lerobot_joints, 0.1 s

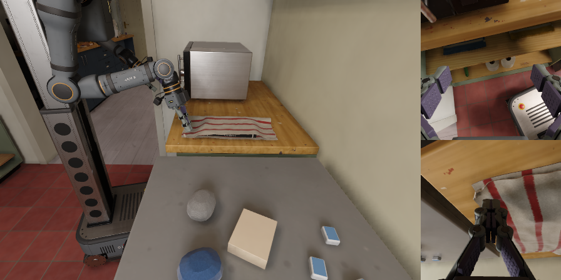R joints -21 -4 125 -15 -86 32, 381 -255 896, 30 -21 -93, 57 82 0, 0. L joints -64 49 135 -12 -22 37, 296 226 916, 69 -25 -68, -40 -91 -7, 106. Torso joints 823. Camera 282 -965 1273, 22 83 -52, 97 -24 3
{"right_j1.pos": -20.9, "right_j2.pos": -3.6, "right_j3.pos": 125.2, "right_j4.pos": -15.0, "right_j5.pos": -85.8, "right_j6.pos": 31.9, "right_grip.pos": 0, "left_j1.pos": -64.2, "left_j2.pos": 48.9, "left_j3.pos": 135.5, "left_j4.pos": -12.2, "left_j5.pos": -22.0, "left_j6.pos": 37.4, "left_grip.pos": 100, "t1.pos": 823.3}

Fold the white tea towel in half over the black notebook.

{"right_j1.pos": -21.2, "right_j2.pos": -2.6, "right_j3.pos": 124.3, "right_j4.pos": -14.2, "right_j5.pos": -84.8, "right_j6.pos": 32.7, "right_grip.pos": 0, "left_j1.pos": -64.2, "left_j2.pos": 48.9, "left_j3.pos": 135.5, "left_j4.pos": -12.2, "left_j5.pos": -22.0, "left_j6.pos": 37.5, "left_grip.pos": 100, "t1.pos": 823.3}
